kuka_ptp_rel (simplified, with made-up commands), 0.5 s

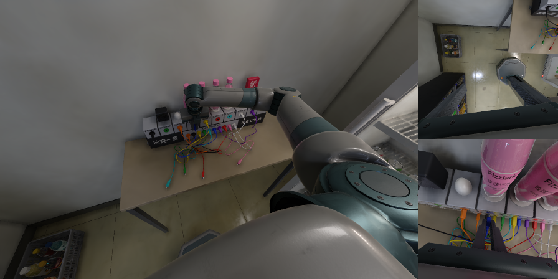R joints 71 40 -78 109 57 -89 74, 651 -208 138, 32 -5 -95, -15 -99 0, 12. L joints -3 122 21 105 -50 100 -154, 405 477 505, -12 -4 -99, 3 -100 3, 128. Torso joints 813. Base. Head -27 50. Camera 124 -33 684, 58 -29 -76, -45 -89 0

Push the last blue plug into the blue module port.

R: PTP_REL {A1 0.38, A2 -0.82, A3 0.29, A4 -3.39, A5 0.37, A6 0.93, A7 -2.39}
R: GRIP(0.0)
L: PTP_REL {A1 -0.27, A2 0.12, A3 0.07, A4 -0.15, A5 0.02, A6 -0.10, A7 -0.08}
